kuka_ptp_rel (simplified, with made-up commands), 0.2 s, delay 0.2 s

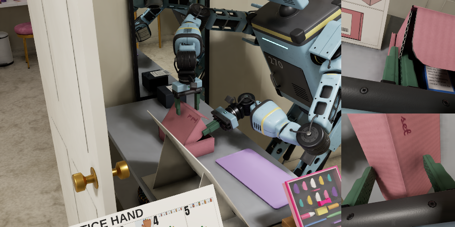R joints 132 5 -117 74 113 -71 -33, 557 -13 150, 0 0 -100, 100 8 0, 74. L joints 66 28 -74 117 -25 -86 79, 539 99 99, 94 6 -32, 6 -100 0, 2. Torso joints 402. Base. Camera 1192 1344 875, -34 -83 -44, -92 40 -3

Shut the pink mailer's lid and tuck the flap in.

R: PTP_REL {A1 -1.83, A2 -0.91, A3 -0.11, A4 -2.76, A5 -0.56, A6 0.19, A7 -1.36}
R: GRIP(74.2)
L: PTP_REL {A1 0.01, A2 0.00, A3 0.01, A4 -0.06, A5 0.04, A6 0.05, A7 0.02}
L: GRIP(0.3)
